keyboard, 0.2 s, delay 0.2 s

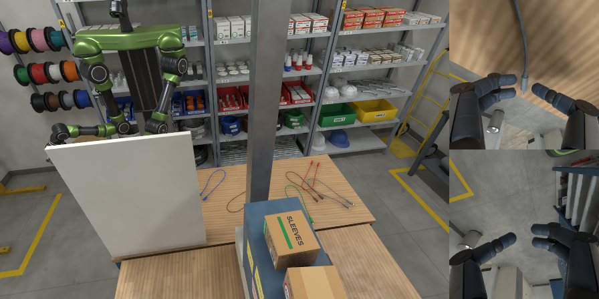R -1005 961 1074, -1 97 -22, 100 0 -3, 21, tips 0 -20 130, 12 18 130, -12 18 130. L -564 1096 829, -11 99 -6, 62 2 -78, 21, tips 0 20 129, 12 -19 131, -12 -19 131. Base. Camera 1113, -2 63 78, 100 3 0

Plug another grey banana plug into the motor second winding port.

L> f4 x1
